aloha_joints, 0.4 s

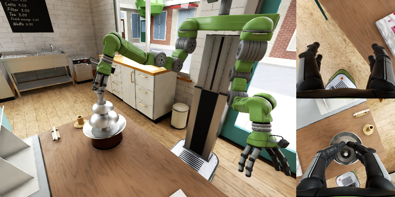R joints 10 41 56 20 135 115 -113, 729 -337 359, 38 -18 -91, -44 -90 0, 2, tips 19 -7 147, 18 10 147, -18 33 146, -18 -34 147. L joints 22 -22 56 85 133 111 -106, 491 415 168, 35 35 -87, 71 -71 0, 126, tips 18 74 147, 18 -74 147, -18 -74 147, -18 74 147. Torso joints 760. Base. Camera 1036 314 642, -65 -60 -46, -68 73 1
[0.383, -0.392, 0.985, 1.482, 2.320, 1.929, -1.845, 1.00, 0.018, 0.074, 0.147, 0.018, -0.074, 0.147, -0.018, -0.074, 0.147, -0.018, 0.074, 0.147, 0.167, 0.719, 0.984, 0.357, 2.357, 2.008, -1.980, 0.01, 0.019, -0.007, 0.147, 0.018, 0.010, 0.147, -0.018, 0.033, 0.146, -0.018, -0.034, 0.147, 0.760, 0.000, 0.000, 0.000]

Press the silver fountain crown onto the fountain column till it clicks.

[0.381, -0.388, 0.984, 1.478, 2.319, 1.929, -1.843, 1.00, 0.018, 0.074, 0.147, 0.018, -0.074, 0.147, -0.018, -0.074, 0.147, -0.018, 0.074, 0.147, 0.168, 0.704, 0.967, 0.369, 2.371, 1.984, -1.965, 0.00, 0.019, -0.007, 0.147, 0.018, 0.009, 0.146, -0.018, 0.018, 0.143, -0.018, -0.018, 0.144, 0.760, 0.000, 0.000, 0.000]
